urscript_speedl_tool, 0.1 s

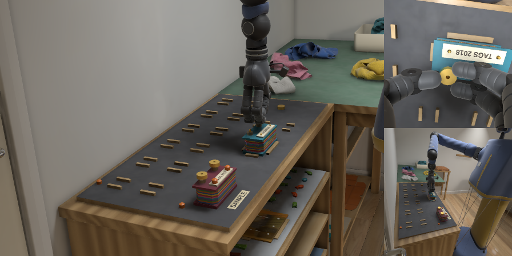R 154 538 1445, 1 100 0, -40 0 -92, 12, tips 0 -20 158, 15 14 161, -15 15 161. Base. Camera 617, -2 36 93, 100 6 0

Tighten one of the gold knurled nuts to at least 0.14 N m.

speedl(in_tool([-0.005, -0.004, 0.000, 0.00, -0.04, 1.80]), a=5)
rq_move(255)
set_thumb([0.000, 0.000, 0.000])
set_index([0.000, 0.000, 0.000])
set_middle([0.000, 0.000, 0.000])
set_base([0.000, 0.000, 0.00])
